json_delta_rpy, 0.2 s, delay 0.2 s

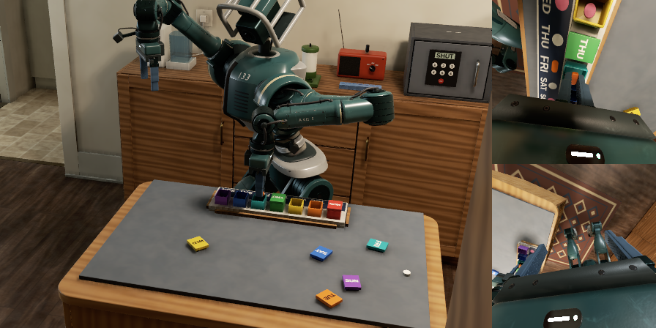R 415 31 296, 0 0 -100, 0 -100 0, 110. L 211 407 75, 1 0 -100, 57 82 0, 11. Base. Camera 874 1857 905, -36 -83 -43, -92 38 3

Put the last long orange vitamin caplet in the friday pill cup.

{"left": {"position": {"x": 0.4, "y": 0.0, "z": -10.8}, "grip": 0.07}}
